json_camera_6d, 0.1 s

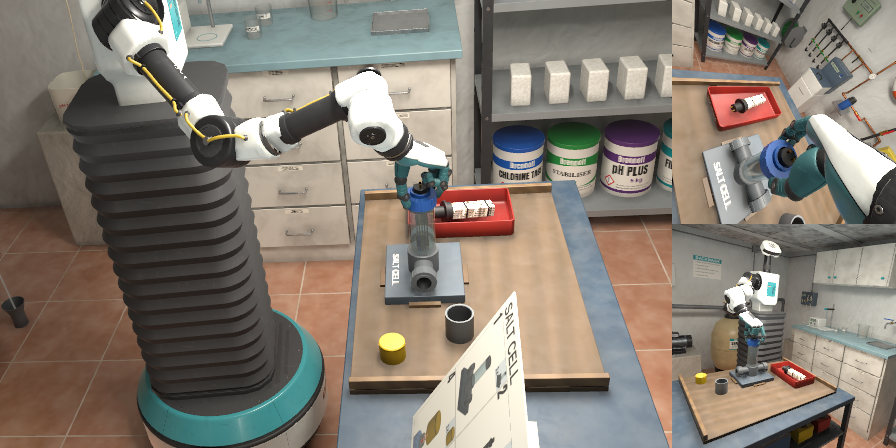R 155 -53 1394, 10 83 55, 83 -37 41, 50, tips 14 15 124, 25 80 126, 6 79 125, -10 41 63, -21 39 57. Base. Camera 949, -10 -83 -56
{"arm": {"position": [0.155, -0.053, 1.394], "rotation": [-0.548, -0.418, 0.725, 0.831, -0.372, 0.413], "gripper": 0.050, "thumb": [0.014, 0.015, 0.124], "index": [0.025, 0.080, 0.126], "middle": [0.006, 0.079, 0.125], "ring": [-0.010, 0.041, 0.063], "little": [-0.021, 0.039, 0.057]}, "base": [0.000, 0.000, 0.000]}

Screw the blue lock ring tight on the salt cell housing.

{"arm": {"position": [0.156, -0.053, 1.395], "rotation": [-0.189, -0.534, 0.824, 0.977, -0.189, 0.101], "gripper": 0.035, "thumb": [0.018, 0.048, 0.116], "index": [0.022, 0.059, 0.122], "middle": [0.006, 0.062, 0.120], "ring": [-0.010, 0.041, 0.060], "little": [-0.020, 0.039, 0.055]}, "base": [0.000, 0.000, 0.000]}
